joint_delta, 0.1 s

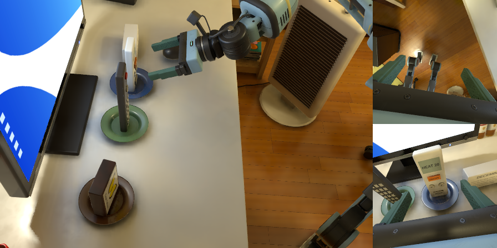R joints 115 121 -107 119 1 -39 99, 351 -719 104, 65 -63 -41, -70 -72 -1, 97. L joints 147 8 -84 92 -67 98 -93, 431 -34 287, 0 0 -100, 0 -100 0, 110. Torso joints 291. Camera 812 -190 764, -46 -40 -79, -73 68 9

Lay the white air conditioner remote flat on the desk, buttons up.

R501491499482499514501484 L500499500499500500500500
